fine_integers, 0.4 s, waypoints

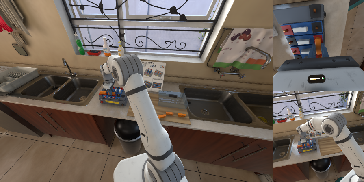R 644 180 124, 1 0 -100, -91 41 0, 17. Base. Camera 4 128 673, 73 -19 -66, -26 -97 0
64373,17977,12367,-16984,26370,-33,1712,0,0,0

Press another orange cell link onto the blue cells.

64397,17983,12637,-16988,26378,-26,2811,24,-1,0
